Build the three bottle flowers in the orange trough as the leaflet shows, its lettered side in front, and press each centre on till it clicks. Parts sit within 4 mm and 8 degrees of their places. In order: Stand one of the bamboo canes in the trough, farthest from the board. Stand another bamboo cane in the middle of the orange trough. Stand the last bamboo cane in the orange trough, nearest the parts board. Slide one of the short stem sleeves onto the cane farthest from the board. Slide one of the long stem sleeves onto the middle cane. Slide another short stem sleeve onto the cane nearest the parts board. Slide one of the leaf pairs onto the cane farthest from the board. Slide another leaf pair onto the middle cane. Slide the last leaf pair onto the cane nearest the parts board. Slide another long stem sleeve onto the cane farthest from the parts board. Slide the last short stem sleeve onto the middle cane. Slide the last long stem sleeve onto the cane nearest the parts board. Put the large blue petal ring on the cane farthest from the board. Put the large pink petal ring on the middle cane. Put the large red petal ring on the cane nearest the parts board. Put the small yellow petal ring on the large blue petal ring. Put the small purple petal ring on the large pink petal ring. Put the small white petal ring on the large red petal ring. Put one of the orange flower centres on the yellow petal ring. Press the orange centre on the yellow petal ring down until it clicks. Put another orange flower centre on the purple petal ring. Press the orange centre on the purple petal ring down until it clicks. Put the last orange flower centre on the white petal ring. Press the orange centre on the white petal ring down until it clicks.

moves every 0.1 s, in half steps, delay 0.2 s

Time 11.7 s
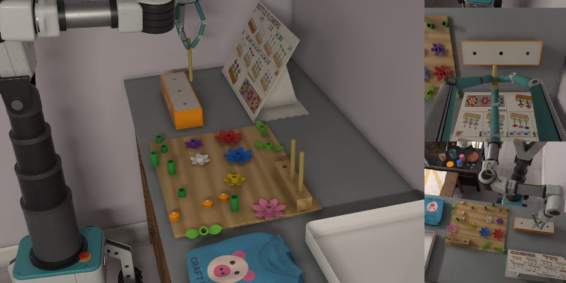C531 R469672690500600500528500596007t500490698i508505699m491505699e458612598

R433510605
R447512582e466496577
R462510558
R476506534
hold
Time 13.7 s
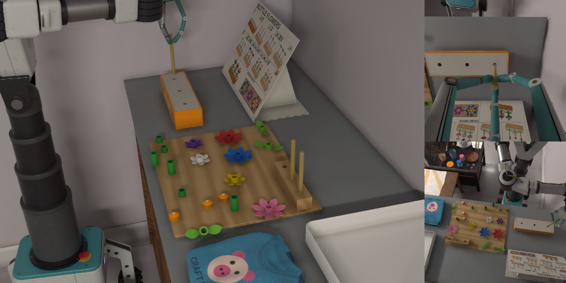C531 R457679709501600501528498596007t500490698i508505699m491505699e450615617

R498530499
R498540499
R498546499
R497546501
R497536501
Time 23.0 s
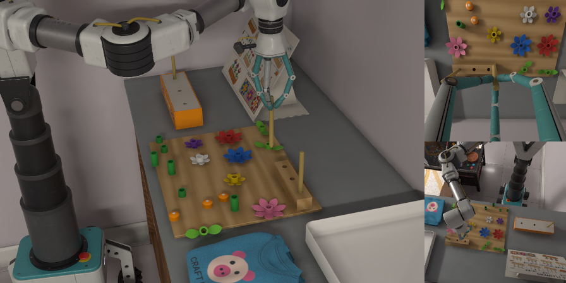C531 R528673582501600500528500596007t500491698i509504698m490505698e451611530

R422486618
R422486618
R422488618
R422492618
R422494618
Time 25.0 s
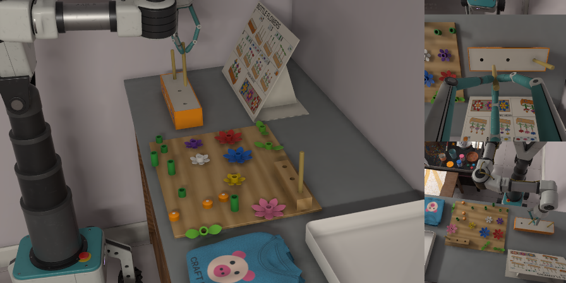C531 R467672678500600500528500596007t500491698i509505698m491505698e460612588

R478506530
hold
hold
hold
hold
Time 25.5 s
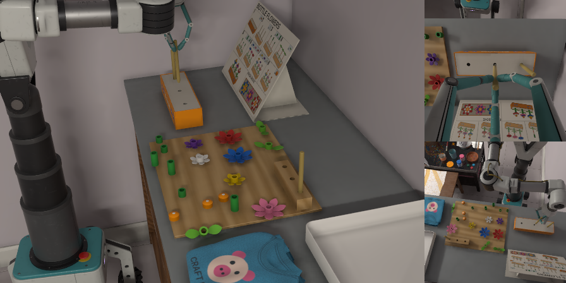C531 R462674685500600500528500596007t500490698i509505698m491505698e458613594

hold
hold
R499500502
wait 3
R498512499
R498526499502500501500
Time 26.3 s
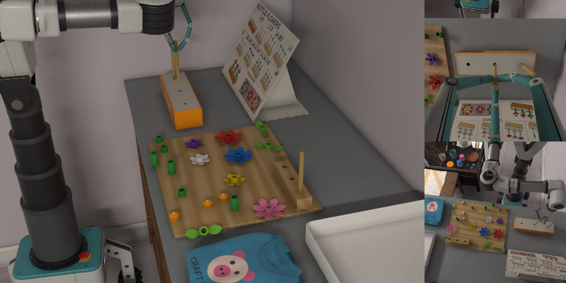C531 R462674685500600500528500596007t500490698i509505698m491505698e458613594

R498536499
R498536499
R497530501
R497528501
R497530501
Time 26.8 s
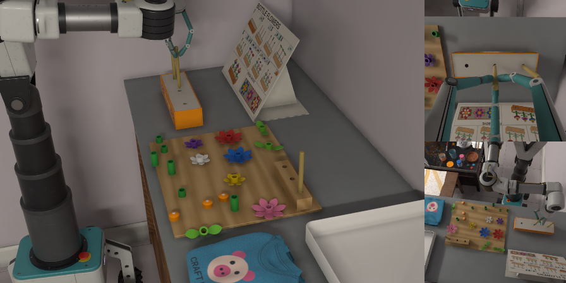C531 R463680685500600501528499596007t500490698i509505698m491505698e458617593

R499538502
R497544501
R497546503
R497536501
R497524501
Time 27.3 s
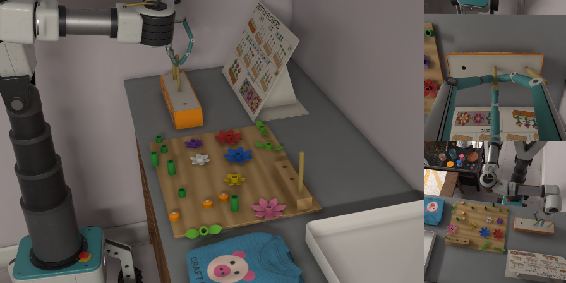C531 R463689685500600501528499596007t500490698i509505698m491505698e458622593

R497512501
hold
Ri488496495
hold
hold
Rt500503499i494498498m506497498
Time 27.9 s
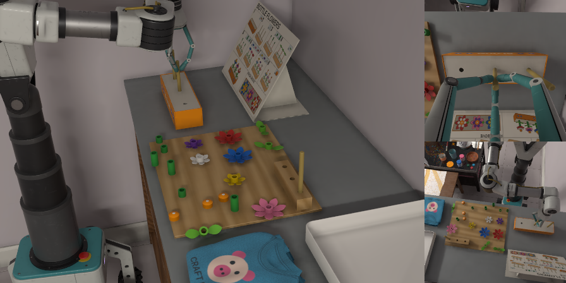C531 R463692685500600501528499596008t500490698i509505698m490505698e457623592

Rt500499500i500500501m500500501
Ri501500500m499500500
Rt500498500i501501500m499501500
Rt500498500i501501499m499501499
Rt500497500i502502500m498502500
Rt500491501i508505501m492505501
Rt500489501i510506501m491505501
Rt500491501i508505501m493504501
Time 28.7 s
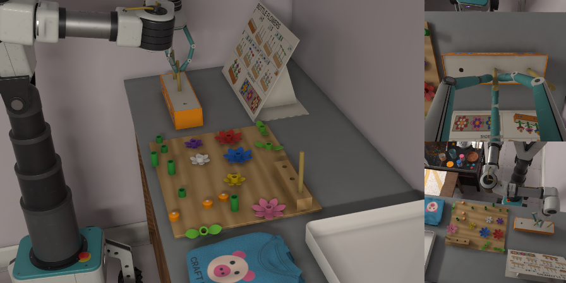C531 R463692685500600501528499596015t500486698i512507698m488507698e457624592

Rm496502500
Rt500498500m498501500
hold
R497496503
R497494503
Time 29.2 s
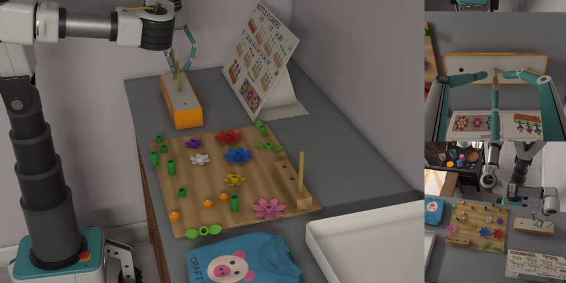C531 R463692685500600501528499596037t500475699i521512699m478512699e457624592

R497484503
R497470501
R503450493e507468492
R512434475500498500500
R530432450500496500500
R547442417498494499500i501500500
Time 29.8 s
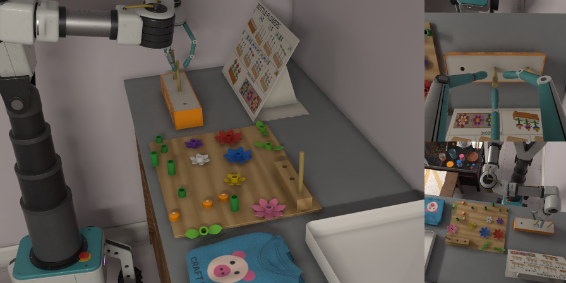C531 R463687684500600501528499596037t500475699i521512699m478512699e458619591

R562458395498492499500
R570470381498490499500
R571482378499488502500
R574486376500488500500
R573490378500490500500
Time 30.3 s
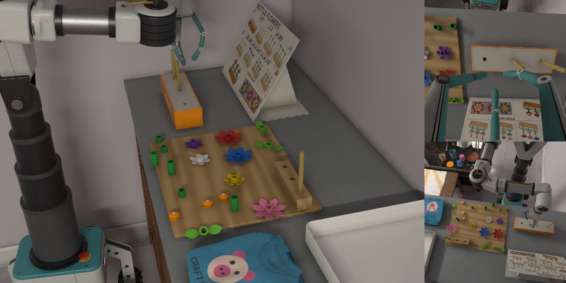C531 R474677665500600501523499597037t500475699i522512699m478512699e461615572

R571494378498490499500e490490399
R571496378498490499500e487490407
R573498378498488499500e484490410
R574498376498490499500e481492415
R574500376498490499500
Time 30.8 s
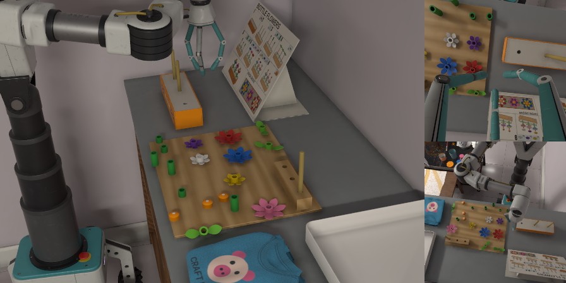C531 R490675639500600501515499599037t500475699i522512699m478512699e458614551

R574500376498490499500
R571502378498490499500
R572504376498490499500
R571504378498488499500
R574506376498488499500
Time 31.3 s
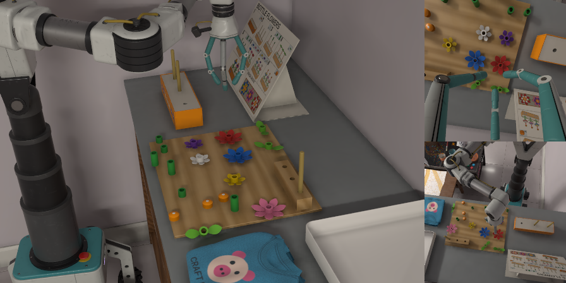C531 R505676613500600501508499600037t500475699i522512699m478512699e454613535

R573506378498490499500e481492460
R574508376498490499500
R571506378499490497500
R571508378499490497500
R571508378499490497500
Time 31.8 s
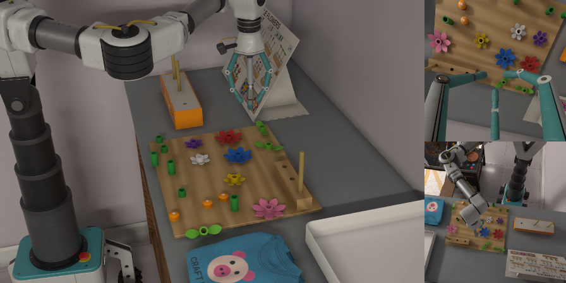C531 R521678587499600500500500600037t500475699i522512699m478512699e450612527

R572510376498490499500
R573510378498488499500
R570512381498490499500e516492530
R564512390499490497500
R553512407499492497500
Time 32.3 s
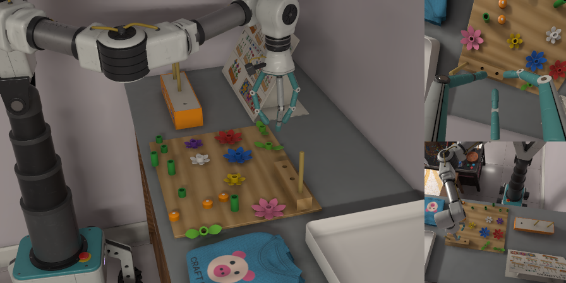C531 R538681558499600500491499600037t500475699i522512699m478512699e450612528

R538510429499494497500
R523508457
R511502478
hold
hold
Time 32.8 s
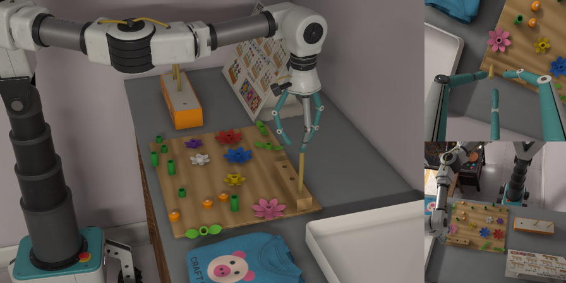C531 R546683544500600501487499599037t500475699i522512699m478512699e453611535

hold
hold
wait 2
R494496504
hold
hold
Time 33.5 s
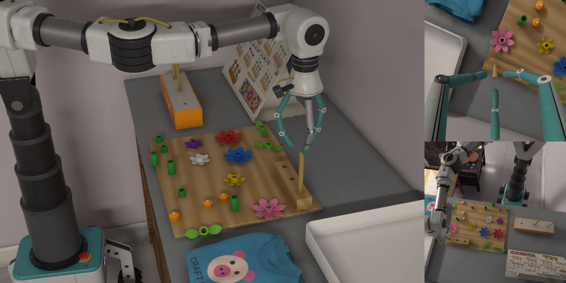C531 R547683543500600500487500599037t500475699i522512699m478512699e453611535

hold
R495514502t500502500i498499500m502499500
R495532502t500508500i493496500m507496500
R495550502t500512500i490495500m510495500
R496556500t500512500i490495500m510495500
R497544501t500502499i497499499m502499499
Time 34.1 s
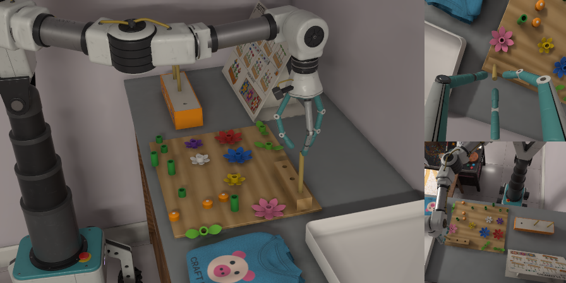C531 R546687543500600500487500599027t500480699i518510699m483510699e453613535

R495528502t500506498i492495497m507495497
R497510503t500503500i497498500m503498500
Rt500502501i499499501m501499501
Rt500500499i499499500m501500500
R495496502t500504497i493496496m507496496
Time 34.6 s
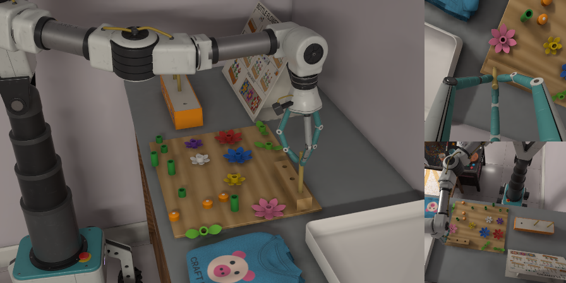C531 R547694543500600500487500599009t500489699i509506699m490506699e453616536

R495482502t500508496i488493494m512494494
R494462504m511494496
R490434509t500507498i490495496m510495496
R483414521e498464484
R465410546e488462465
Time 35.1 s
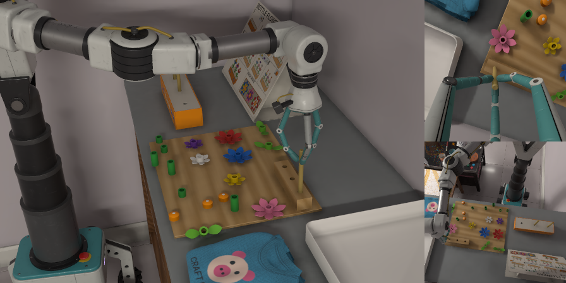C531 R546691543500600500487500599007t500490698i509505698m491505698e453615535

R446418573
R430436597
R424450608
R422464613
R419472614e495496490
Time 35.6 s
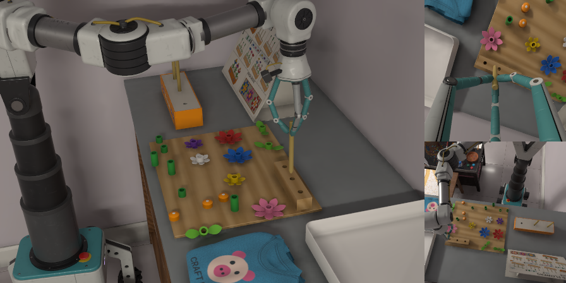C531 R537675558501600500487500599007t500490698i509505698m491505698e449609526

R418478616
R418482616
R418486618
R418490618
R418492618e515502527
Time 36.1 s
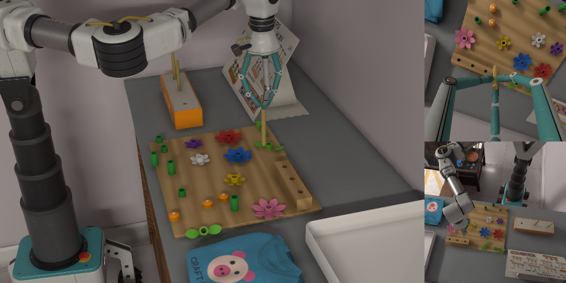C531 R521670582501600500488500599007t500490698i509505698m491505698e449609525

R418492618e517498533
R418494616
R418496616
R418500616t500506498i489495496m510494496
R420500617
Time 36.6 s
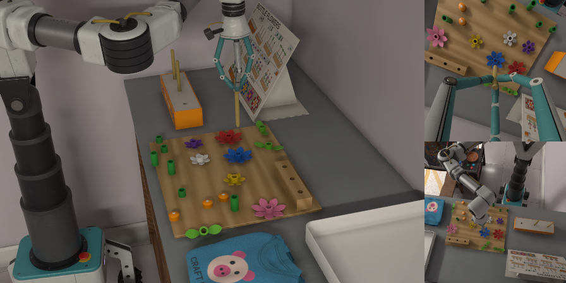C531 R506669604501600500488500599007t500490698i509505698m491505698e452609532

R419502619
R420502617
R418504618e522502575
R418504616
R418506616
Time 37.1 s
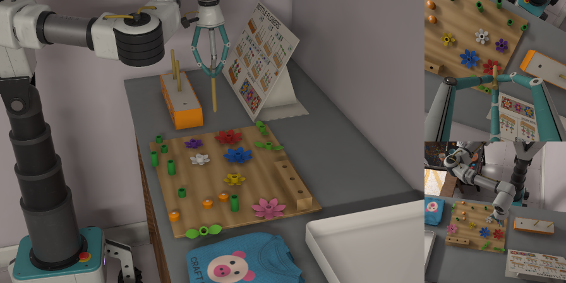C531 R490670628500600500488500599007t500490698i508505698m491505698e457611546

R421508615
R426510608
R432510598
R447510576
R462510554
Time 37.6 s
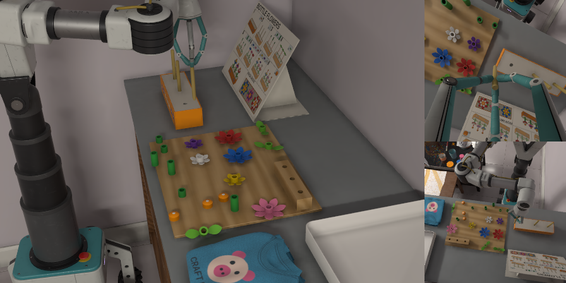C531 R474672652500600500487500599007t500490698i508505698m491505698e461612564

R478506530
R488504515
hold
hold
hold
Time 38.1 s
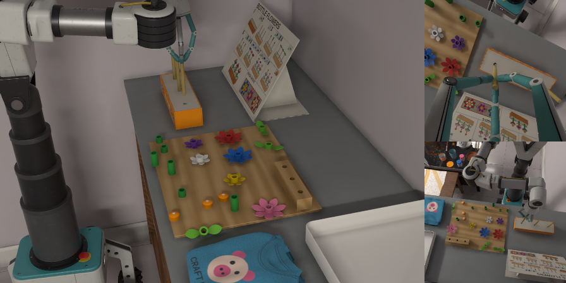C531 R468674661500600500488500599007t500490698i508505698m491505698e461613570

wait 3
R499498502
hold
hold
R497498501
hold
hold
R499512502
R499526502
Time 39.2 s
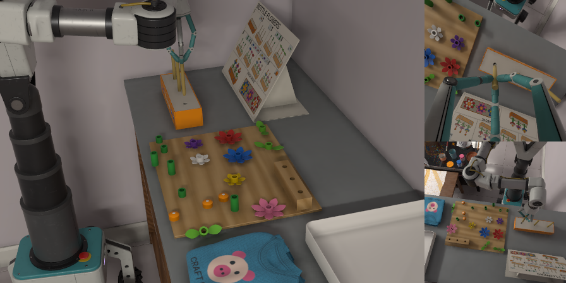C531 R468674661500600500487500599007t500490698i508505698m491505698e461613570

R499536502
R499536502
R497530501
R497526501
R497530501e499510497
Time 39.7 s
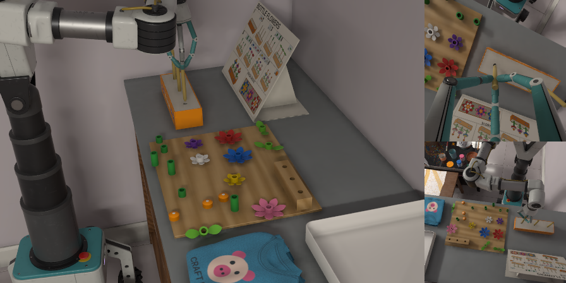C531 R468681661500600500488500599007t500490698i508505698m491505698e460617570

R499538502t500505499i488496496
R497544501
R497546501
R497536501
R497524501
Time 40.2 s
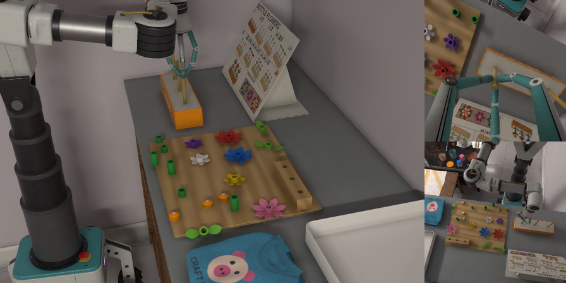C531 R469688661500600500487500599007t500489698i508505698m491505698e460620570

R499510502
hold
R497502501
hold
R497502501
hold
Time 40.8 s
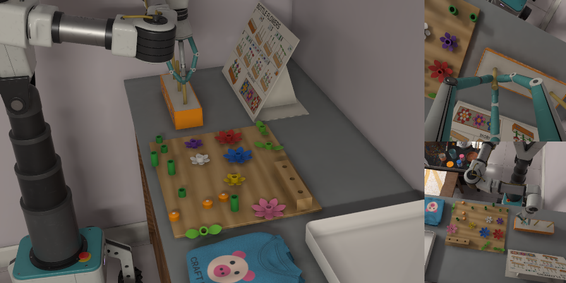C531 R469691661500600500487500599007t500489698i508505698m491505698e460622569

Rt500503499i495498498m506498498
Rt500501500i500500501m500500501
Rt500499500i501500500m499500500
Rt500498500i501501500m499500500
Rt500497500i501501499m498501499
Rt500497500i502501500m498502500
Rt500491501i509505501m492505501
Rt500488501i512507501m489507501
